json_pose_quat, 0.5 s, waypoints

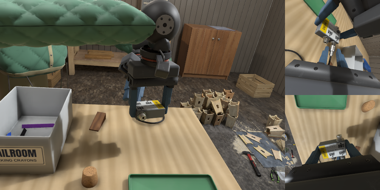R 914 -43 108, 4 -2 -100, -45 -89 0, 75. L 845 -35 106, 47 -69 -55, -37 -72 58, 25. Camera 1194 -400 372, -58 68 -44, 72 69 10
{"right": {"position": [0.914, -0.043, 0.108], "rotation": [0.005, 0.973, -0.230, 0.020], "gripper": 0.075}, "left": {"position": [0.845, -0.035, 0.106], "rotation": [0.362, 0.877, -0.084, 0.305], "gripper": 0.025}}

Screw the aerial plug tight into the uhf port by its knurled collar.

{"right": {"position": [0.914, -0.042, 0.108], "rotation": [0.005, 0.972, -0.233, 0.015], "gripper": 0.062}, "left": {"position": [0.845, -0.032, 0.106], "rotation": [0.628, 0.755, 0.073, 0.174], "gripper": 0.010}}
